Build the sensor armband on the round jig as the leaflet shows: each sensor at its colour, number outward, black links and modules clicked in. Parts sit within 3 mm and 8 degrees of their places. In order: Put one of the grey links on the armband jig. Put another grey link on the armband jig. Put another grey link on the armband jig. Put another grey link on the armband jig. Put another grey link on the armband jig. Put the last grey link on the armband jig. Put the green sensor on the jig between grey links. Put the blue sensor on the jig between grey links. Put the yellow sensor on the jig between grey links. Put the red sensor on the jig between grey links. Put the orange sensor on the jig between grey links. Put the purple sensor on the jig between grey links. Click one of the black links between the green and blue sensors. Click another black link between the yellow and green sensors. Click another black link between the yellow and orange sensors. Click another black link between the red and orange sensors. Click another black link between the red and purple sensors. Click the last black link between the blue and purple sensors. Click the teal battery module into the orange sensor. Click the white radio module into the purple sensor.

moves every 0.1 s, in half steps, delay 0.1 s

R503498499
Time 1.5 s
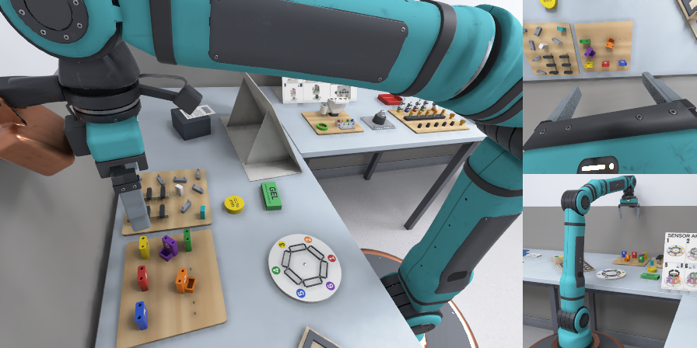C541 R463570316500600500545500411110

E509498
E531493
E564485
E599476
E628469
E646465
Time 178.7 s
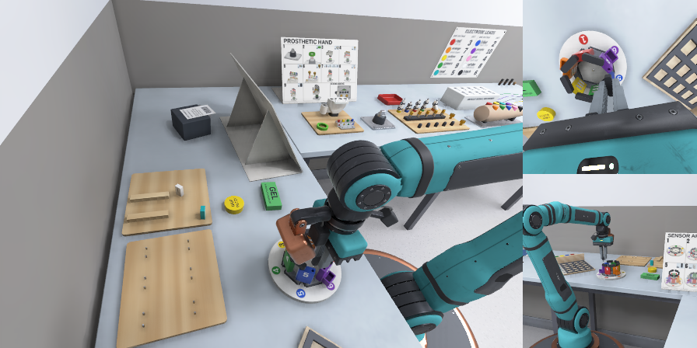C541 R543619324500600500529500404011

R502510501500502500500
hold
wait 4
R500500500
R499500502
hold
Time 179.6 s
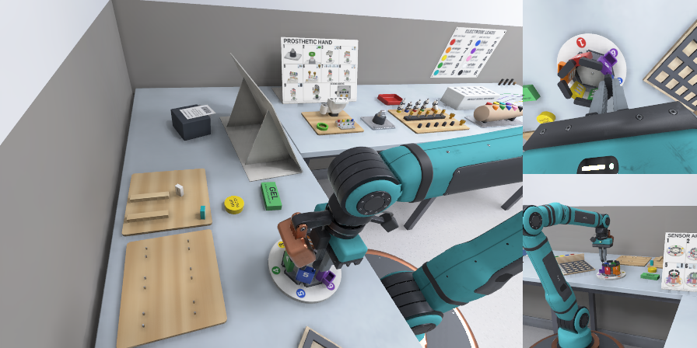C541 R544621324500600500528500404011

hold
hold
R500508500
R502516501
R502522501
R501522502
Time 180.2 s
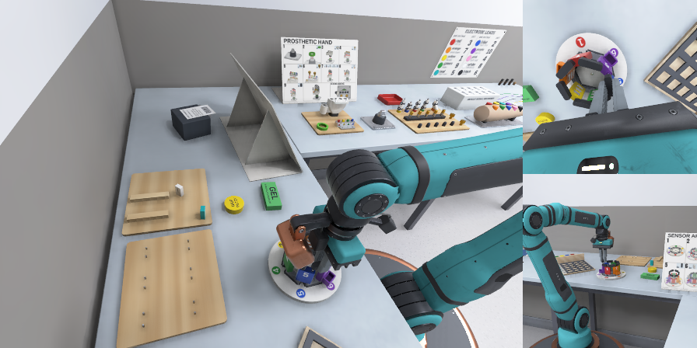C541 R544623324500600500528500404011

R501520502
R500518500
R500512500
R500508500
R500502500
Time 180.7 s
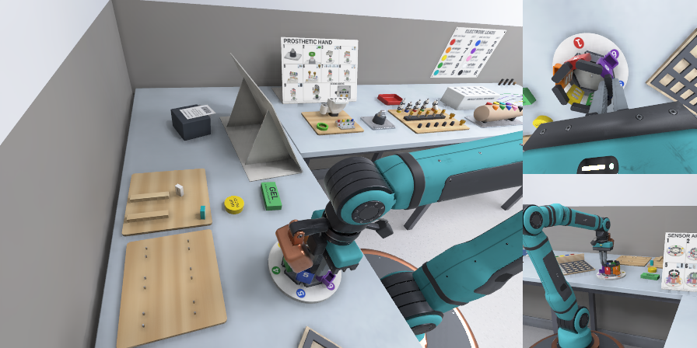C541 R544626324500600500528500404011

R502496501
R502494501
R502492501
hold
hold
hold
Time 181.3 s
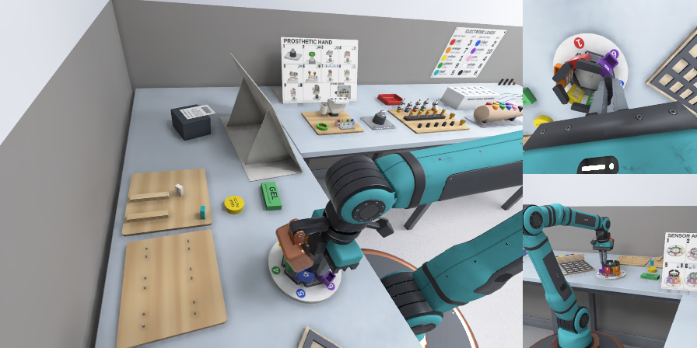C541 R544625324500600500528500404011

hold
R500502500
R500506500
hold
R501502502500500500514
R501500502500500500510
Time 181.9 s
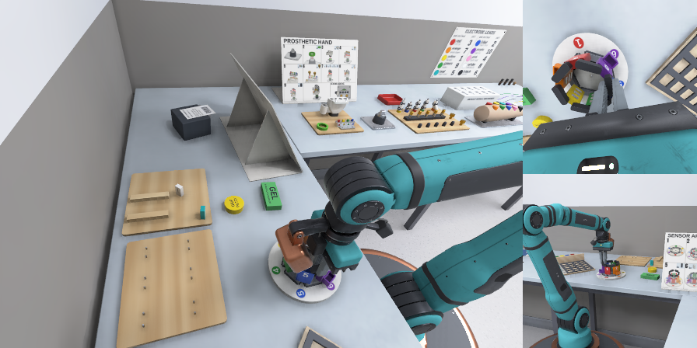C541 R544626324500600500528500404011

hold
hold
R502496501
R500480500
R495464503
R472458517500502500500
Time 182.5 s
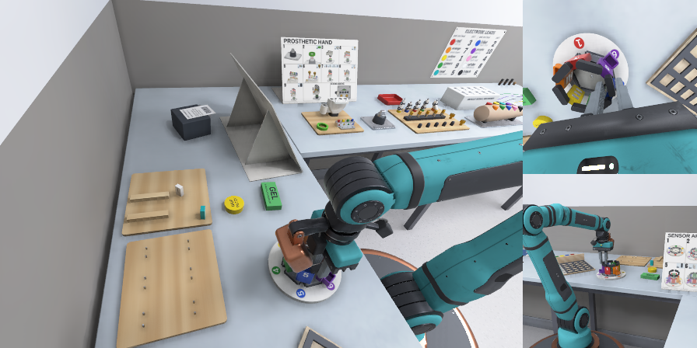C541 R544625324500600500528500404021

R444468534500504500500
R409482557500508500500
R382494573500510500500
R366498582500512500500
R361500585500512500500
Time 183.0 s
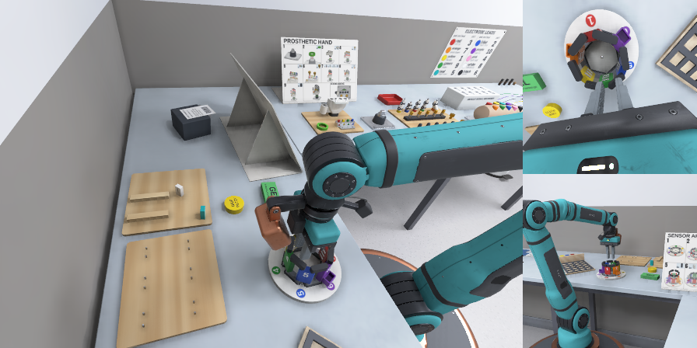C541 R531619332500600500524500403021

R361500587500514500500
R361498587502514500500
R361498588502514500500
R362500586502512500508
R365508583502512500500
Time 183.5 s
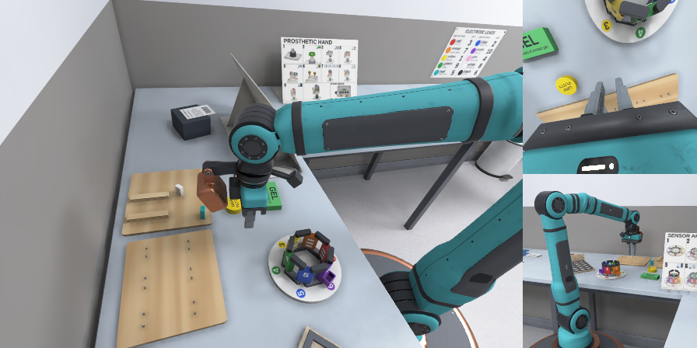C541 R499619352501600499514499401021

R373518579502510502500
R396538563502510502500
R425552545
R460550525
R483538511
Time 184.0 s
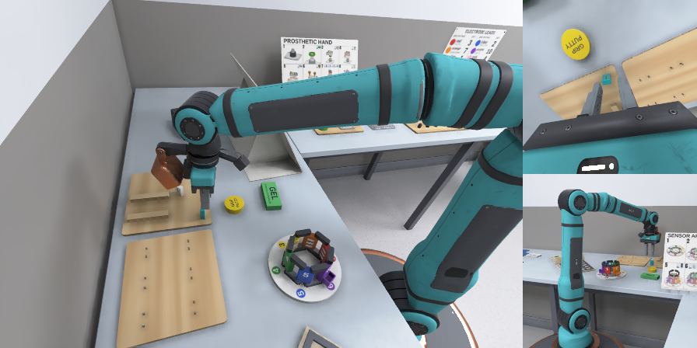C541 R476626366501600499507499400029

R498520502
R502510498
hold
hold
hold
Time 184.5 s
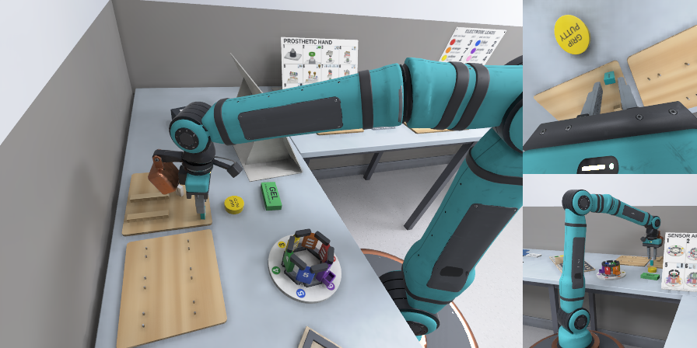C541 R474630366500600500507500400029

hold
R502498500
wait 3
R502508498
R500518498500498500500
R500524498
R500520500
R502512500
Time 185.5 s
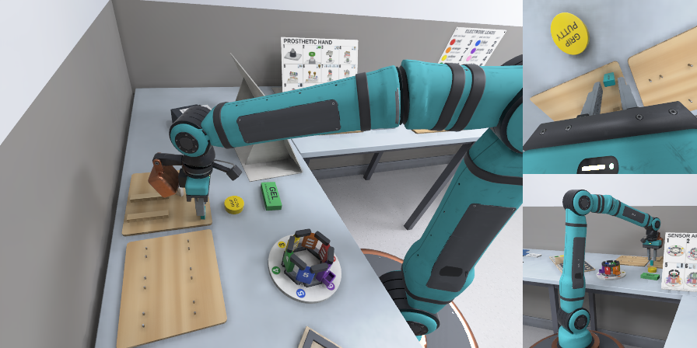C541 R474633366500600500507500400029

hold
R502500498
R502498498500500500471
hold
hold
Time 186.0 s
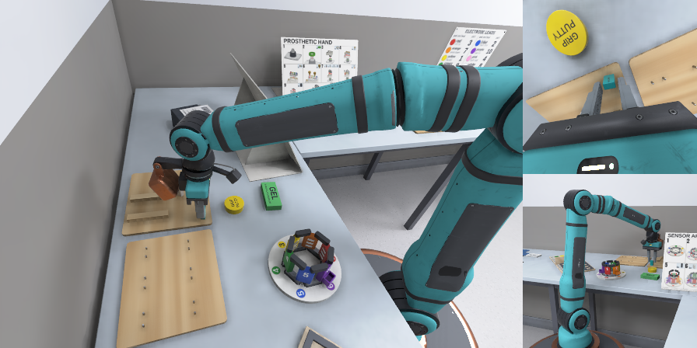C541 R474635366500600500508500400019

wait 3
R504492500
R504468500
R508438499500504500500
R523404494500516500500
R543388489500532500500
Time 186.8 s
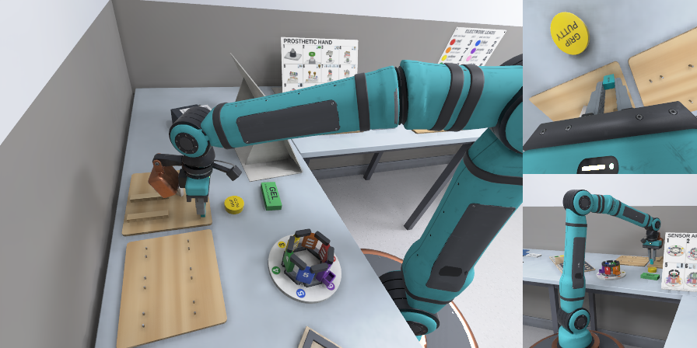C541 R474631366500600500507500400019

R581402482500562500500
R618430474500588500500
R648464469500612500500
R662484465500622500500
R667494465500626500500
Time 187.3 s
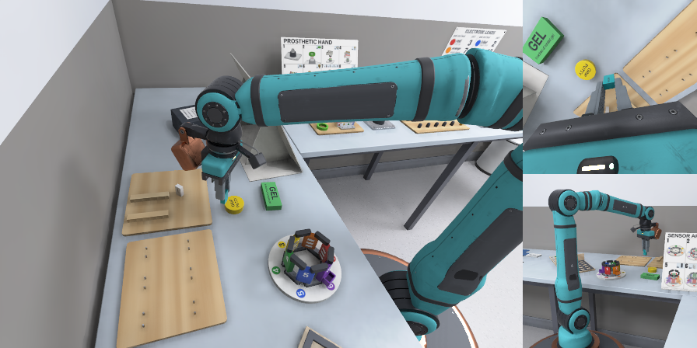C541 R492614363500600500462500408019

R668498464502628499500
R668498464500628497500
R666500464500626497500
R649502467498614499500
R626506474500596500500
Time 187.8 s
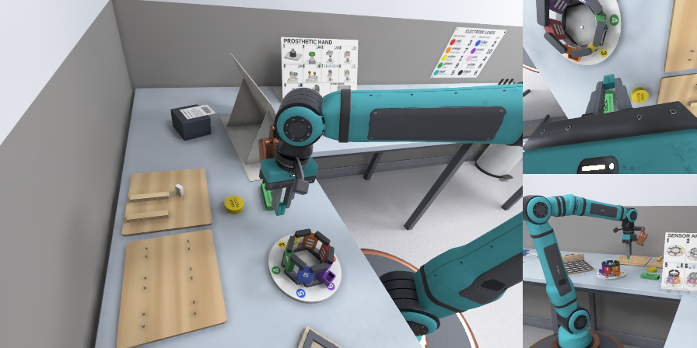C541 R526614355500600500403500476019

R588510482500566498500
R551514491500538498500
R522512496500516498500
R508508500
R502502501500502500500
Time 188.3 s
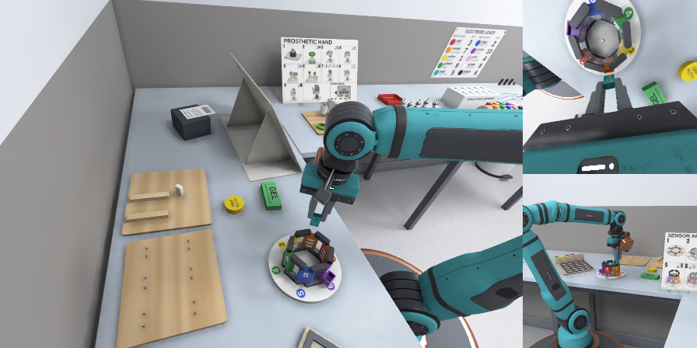C541 R544616351500600500403500523019

hold
hold
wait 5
R500516500
R500534500
R500552500
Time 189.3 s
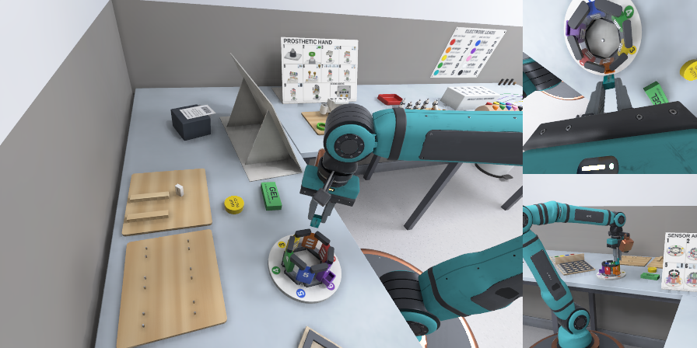C541 R545617351500600500403500524019

R502556501
R502546501
R502536501
R500526500
R500524500
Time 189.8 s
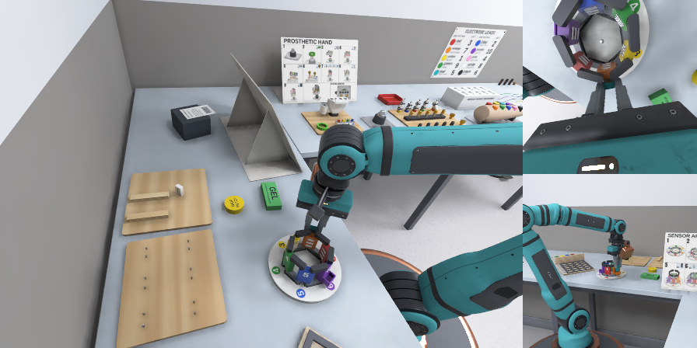C541 R545627351500600500403500524019

R502522500
R502520500
R502516500
hold
R502500501
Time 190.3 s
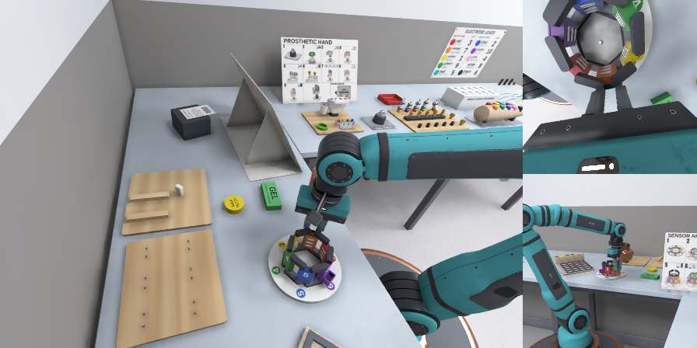C541 R544631351499600500403499524019

R502492501
R502490501
R500490500
hold
hold
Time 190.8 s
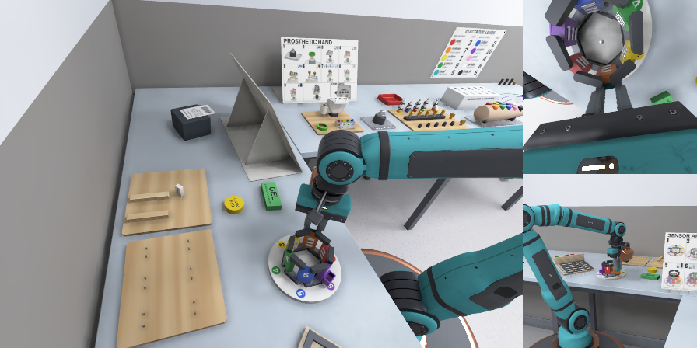C541 R545630351500600500403500524019

hold
R502502501
R502504501
hold
R500502500500500500515
R500500500500500500510
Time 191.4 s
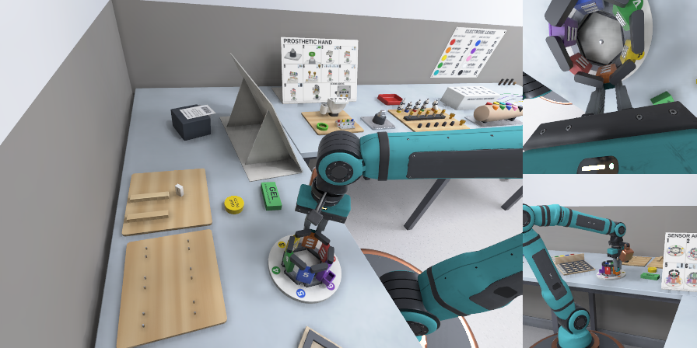C541 R545630351500600500403500524019

hold
hold
R502494501
R502470501
R500444502
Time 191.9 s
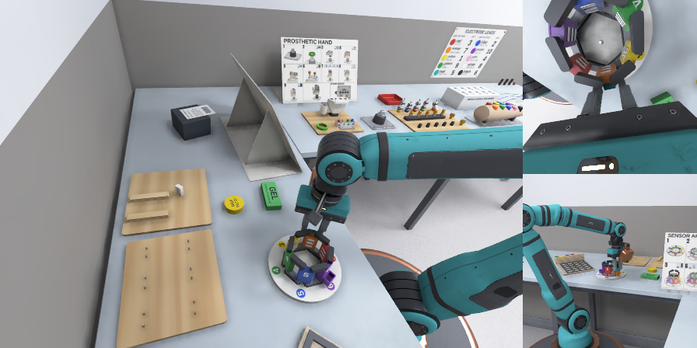C541 R545630351500600500403500524029

R497428503500496500500
R485430506500486500500
R453452518500456500500
R417474531500424500500
R384492545500394498500
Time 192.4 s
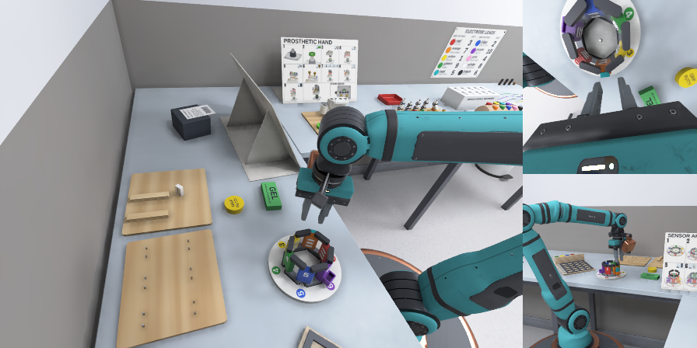C541 R541618353500600500401500510029

R366498553500378500500
R358500555500370500500
R355500555499366502500
R354500555499364502500
R355498556500364503500
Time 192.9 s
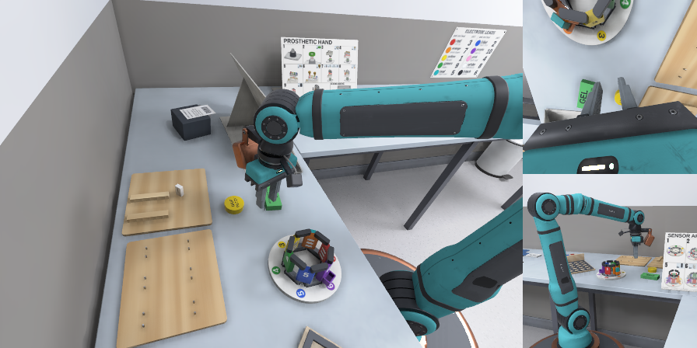C541 R512618363501600500430500429029

R356498557501366502500
R356498556501366502500
R355500554501366502500
R358502552500366502500
R361510551500370502500
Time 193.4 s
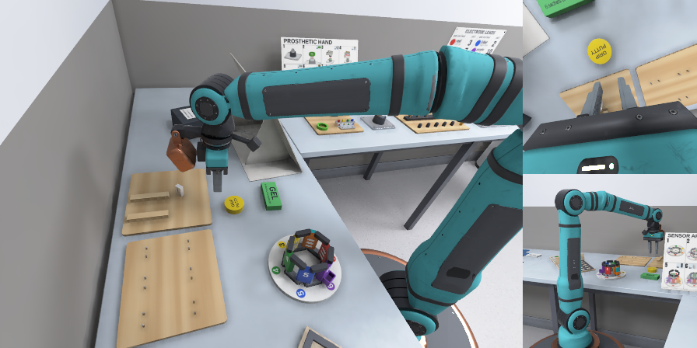C541 R481618375501600500521500402029

R369522549500376500500
R390544542500398500500
R418560531500422500500
R455556519500454503500
R479540508500476503500
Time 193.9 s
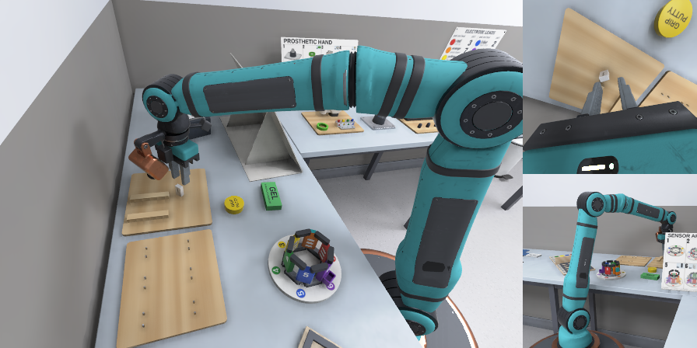C541 R457626384501600500583499445029

R497520502
R500510500
hold
hold
hold
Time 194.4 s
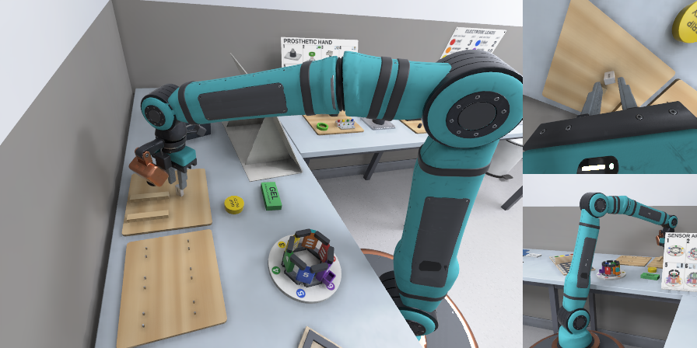C541 R455631385500600500587500450029

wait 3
R503496498
hold
hold
R503506498500502500500
R501516497500504500500
R501522497
R502520499
R502512499
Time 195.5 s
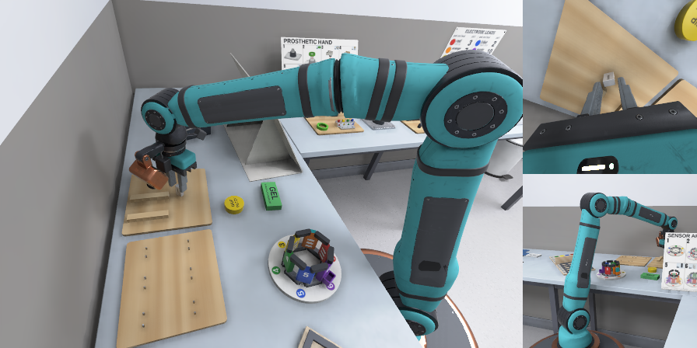C541 R455633385500600500586500449029

R503506501
hold
R502498499500500500471
hold
hold
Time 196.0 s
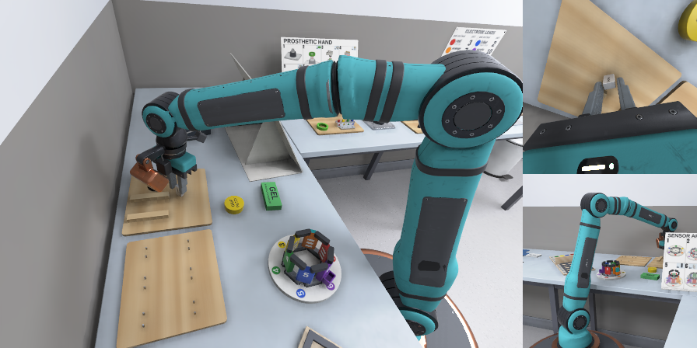C541 R455635385500600500586500449019

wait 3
R504492500
R506470499
R512442493501496502500
R533414481501488502500
R556400465500478500500
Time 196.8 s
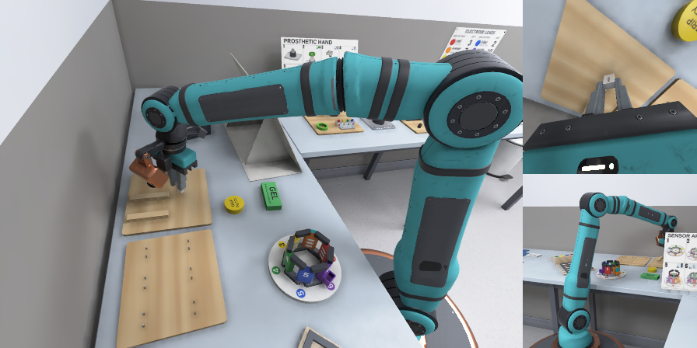C541 R456630384500600500586500450019

R587408446500468500500
R609428432500458500500
R627456422500452500500
R637472417499448498500
R643486413499446498500
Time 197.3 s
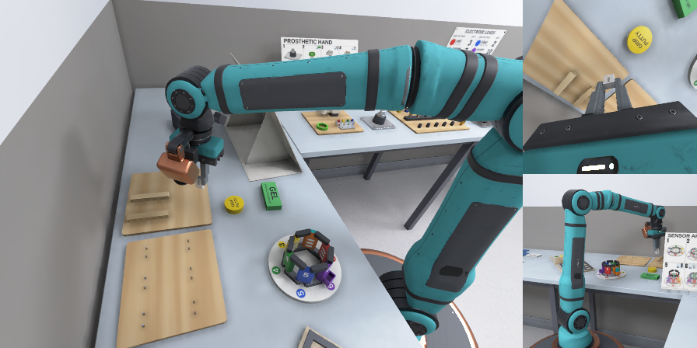C541 R475614372499600500597501474019

R644494410500444498500
R645498409500444498500
R645498409500444498500
R646498410498444498500
R646498411498444500500
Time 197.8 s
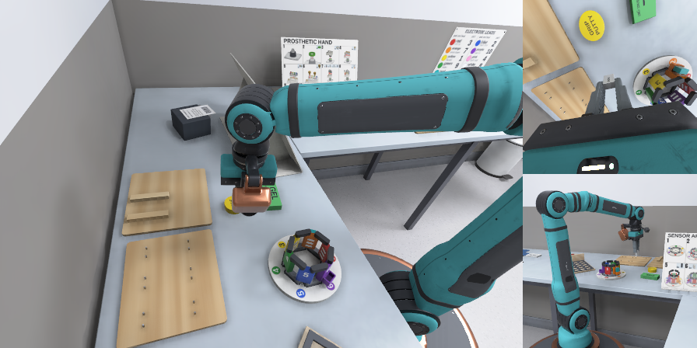C541 R505613353500600501599500515019

R646500410498444500500
R643500411498444499500
R641500413499444497500
R635502417498446499500
R620504426498452499500
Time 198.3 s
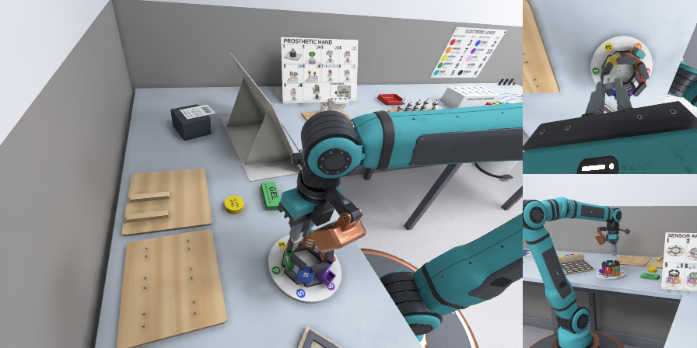C541 R535614335500600501585500553019

R603508437498460499500
R572510457498472499500
R542510473499484499500
R520508488499492499500
R507506493
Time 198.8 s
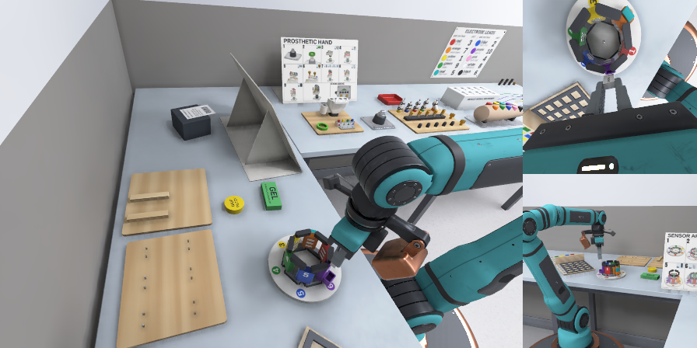C541 R552615324500600500570500571019

hold
hold
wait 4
R500500503
hold
hold
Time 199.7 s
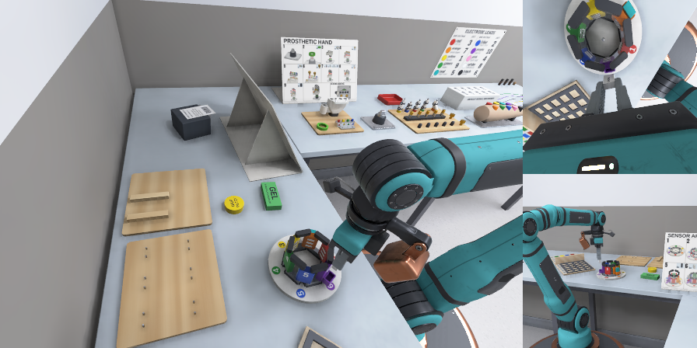C541 R553616324500600500569500572019

hold
R500516500
R499534501
R499552501
R500554503
R501546501
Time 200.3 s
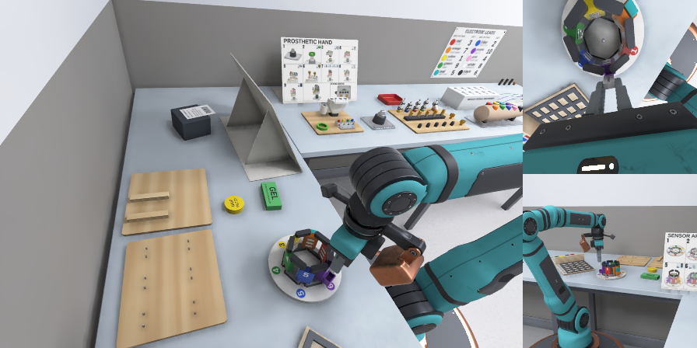C541 R552621324500600500569500572019

R503534500
R500526500
R500522500
R500522500
R500520500
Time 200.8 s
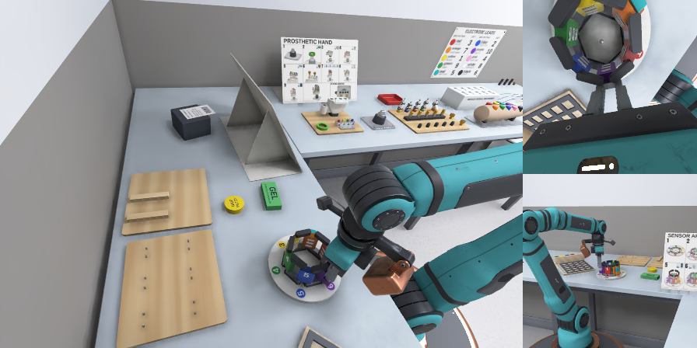C541 R553629324500600500569500572019

R500518500
R500510500
R500500500
R500494500
R500490500
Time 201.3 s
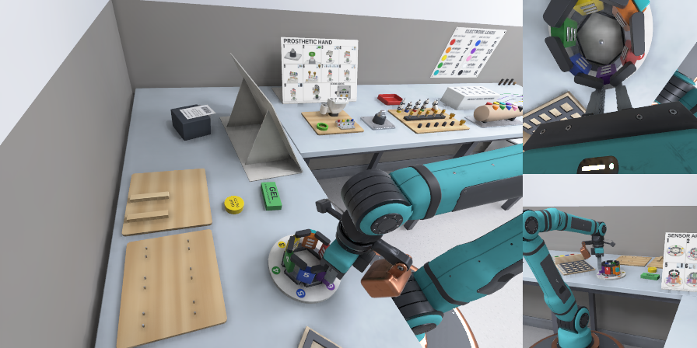C541 R552631324500600500569500572019

hold
hold
hold
hold
R501502501
R501504501
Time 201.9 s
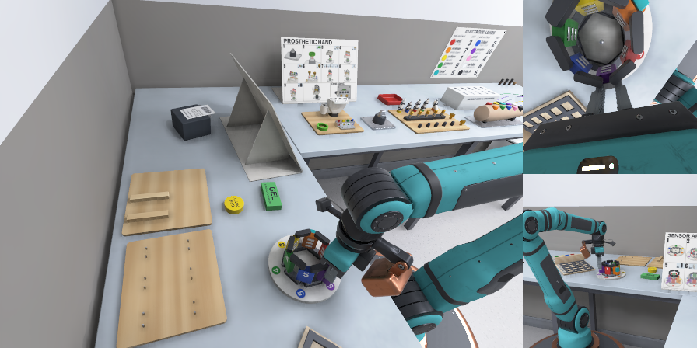C541 R552630324500600500569500572019

hold
R500502500500500500514
R500500500500500500510
hold
hold
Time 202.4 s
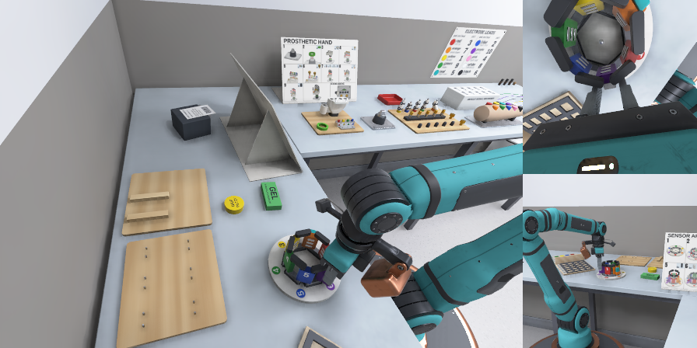C541 R552631324500600500569500572029

R501494501
R501474501
R501446501500500500540
R499410501500500500540
R497386503500500500540
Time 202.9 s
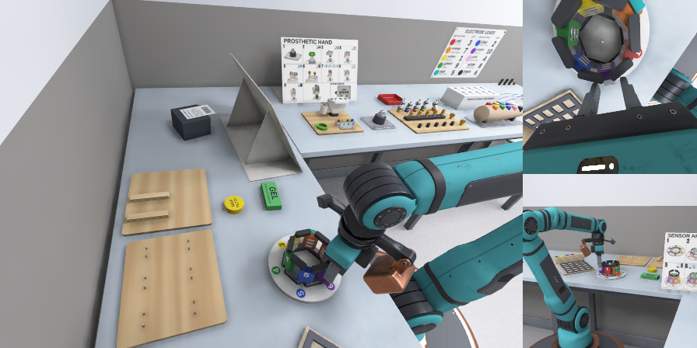C541 R553625324500600500569500572047

R490376510500500500522
R484384518
R470416529
R463454536
R465488533
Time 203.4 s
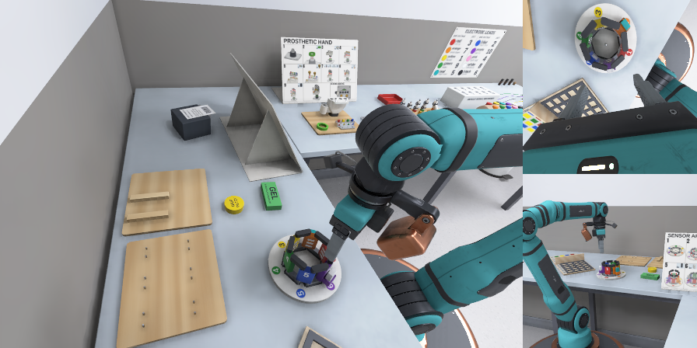C541 R548603328500600500569500572080

R476506524
R488510511
R496508507
hold
hold
